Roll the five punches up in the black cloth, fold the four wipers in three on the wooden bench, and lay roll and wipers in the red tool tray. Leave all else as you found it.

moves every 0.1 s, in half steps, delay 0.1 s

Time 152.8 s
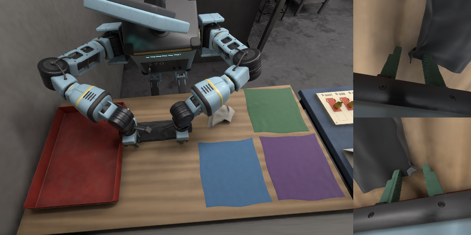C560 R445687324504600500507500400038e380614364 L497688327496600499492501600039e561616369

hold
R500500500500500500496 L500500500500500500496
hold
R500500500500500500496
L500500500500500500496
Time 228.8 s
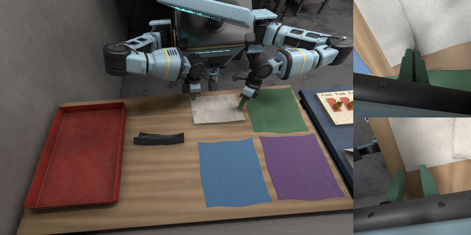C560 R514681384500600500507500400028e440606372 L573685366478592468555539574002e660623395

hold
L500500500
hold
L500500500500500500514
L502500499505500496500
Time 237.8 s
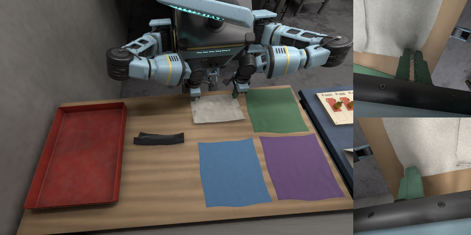C560 R514688383500600501508500400000e442610370 L571688388500600500492500600009e646616385

R500490500 L500490500
hold
hold
hold
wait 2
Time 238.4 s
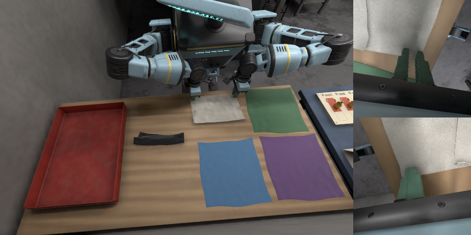C560 R514686383500600500508500400000e442609370 L571687388500600500492500600013e646614385

R499498498500500500540 L501500497500500500528
R499498496500500500540
R500498496500500500540 L500498496
R500498496500500500528 L500496496
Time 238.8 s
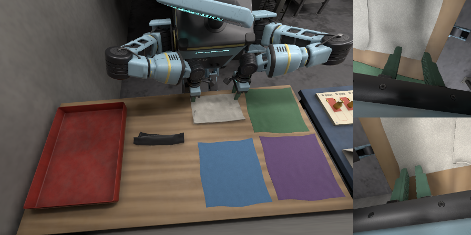C560 R514686383500600500508500400020e441609371 L571687388500600500492500600041e647614385

R500498496 L500498496
hold
hold
L500500500
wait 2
R500510500 L500510500
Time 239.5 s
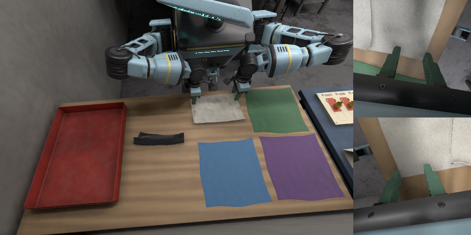C560 R514686382500600500508500400041e441609371 L572686387500600500492500600041e647614385

R502520499 L500520500
R502516499
L500504500
hold
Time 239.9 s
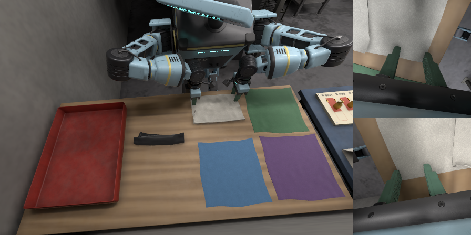C560 R514688382500600500508500400041e442610370 L572689387500600500492500600041e646615385

hold
R500504500500500500496 L500502500500500500496
hold
R500504500500500500496 L500502500500500500496
R500504500500500500496 L500502500500500500496
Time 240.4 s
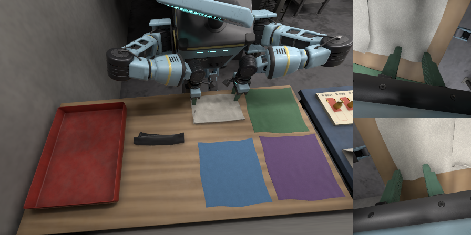C560 R514688382500600500508500400036e442610370 L572689387500600500492500600035e646615385

R498504501500500500496 L500502500500500500496
R498504501500500500496 L500502500500500500496
R500504500501500502496 L499502498500500500496
R499504498501500502496 L499502498500500500496
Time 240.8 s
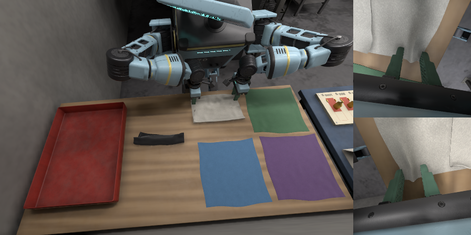C560 R514688382500600500508500400028e442610370 L572689387500600500492500600028e646615385

R499504498502500499496 L500502500500500500496
R500504500502500499496 L500502500500500500496
R500504500500500500500 L500502500500500500496
R498504501500500500496 L500502500500500500496
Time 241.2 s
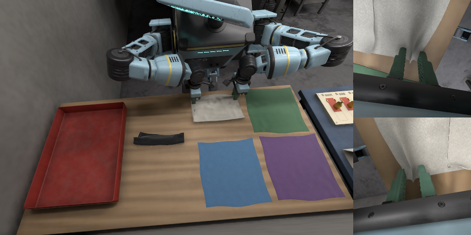C560 R514688382500600500508500400023e442610370 L571689387500600500492500600020e646615385

L500502500500500500496
R500504500500500500496 L500502500500500500496
L499502498500500500496
R500504500500500500496 L501502497500500500496
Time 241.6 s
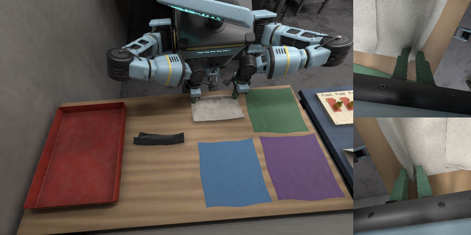C560 R514688382500600500508500400015e442610370 L571689387500600500492500600013e646615385

L502504499500500500497
R498504501500500500497 L500504500500500500497
hold
R500504500503500501497 L500502500502500499497
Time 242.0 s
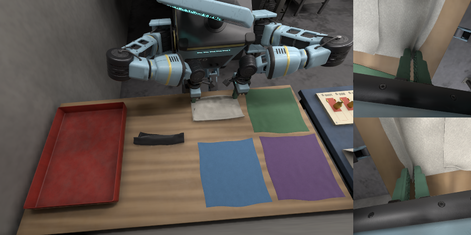C560 R514688382500600499508499400010e442610370 L572689387500600500492500600008e646615385

hold
R500504500500500500497
hold
hold
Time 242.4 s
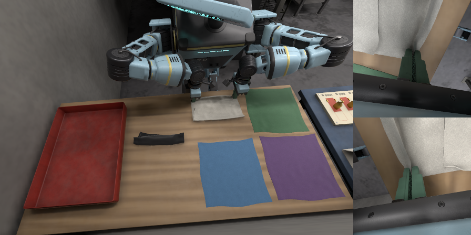C560 R514688382500600500508500400002e442610370 L572689387500600500492500600003e646615385

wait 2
R499498498504500500506 L501496497503500501500
R500490496509500501500e497494503 L500488496507500502500
R501480491513500501500 L499478492513500501500
R500474489517500500500 L500474489517500500500
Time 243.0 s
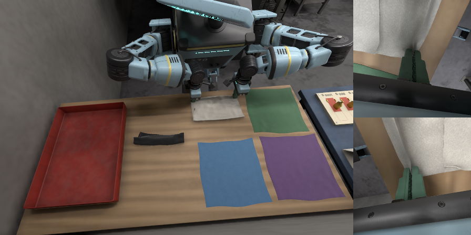C560 R514687382500600503508503400003e442610370 L572688387499600503492497600003e647615385

R501476487520500501500 L501474485520500501500
R500480483522500502500 L502476482522500501500
R501482480522500502500 L501480480522500502500
R501486480522500502500 L501484478522500502500
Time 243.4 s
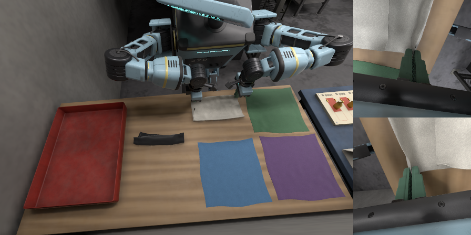C560 R514682379498598518508518402003e441611370 L572682384499598517492483598003e648616386

R503488480522500502500 L502488476523500500500e490506491
R502492478522500502500 L502492476524500502500e488506490
R502496476524500502500 L503494473522500502500e487514488
R502498476524500502500 L503498473524500502500e484518485
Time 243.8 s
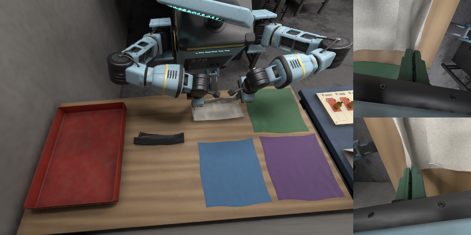C560 R515679374497594535507535406003e442615368 L572679379497594535493465593003e646617384

R502502476522500502500 L501502474524500502500e481520484
R502504478522500502500e521516488 L501506474523500500500
R501508478522500502500e523518487 L502510476522500501500
R501510478520500501500 L502512478520500501500
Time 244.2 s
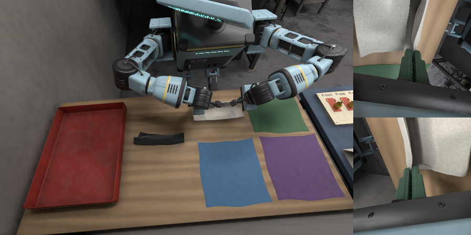C560 R515679369496586551507551414003e446619365 L573679373496586551493449586003e642622380

R502514482517500500500 L501516480518500502500
R503512484513500501500 L500514483511500502500
R500512489509500501500 L502512489508500499500
R500508494504500500500 L502510493506500500500
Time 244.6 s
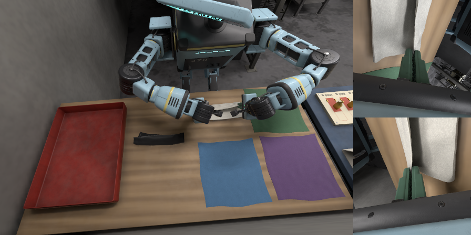C560 R516681365495578562506562422003e450624363 L573682368495578562494438578003e638626377

R500504496503500501500 L500504496
hold
L500500500
hold
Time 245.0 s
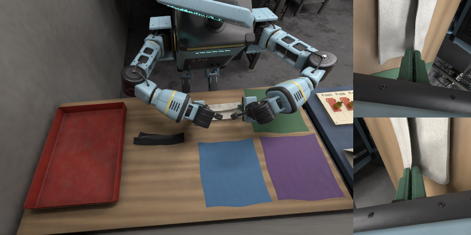C560 R516683364495577564506564424003e452626362 L573683367495577564494436576003e637628376

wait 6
L499500498
R500500494 L500500494
R500500487 L500500489
R501500491 L501500491
